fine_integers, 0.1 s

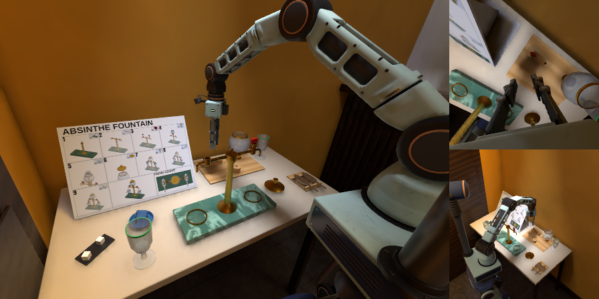R 595 255 162, -1 0 -100, 89 -46 -1, 38. Base. Camera -164 459 535, 84 -28 -46, -29 -96 6
59544,25477,16190,-26815,-16347,128,3835,0,0,0

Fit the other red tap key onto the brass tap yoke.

62923,26512,12790,-23390,-20962,-63,3836,3,-2,0
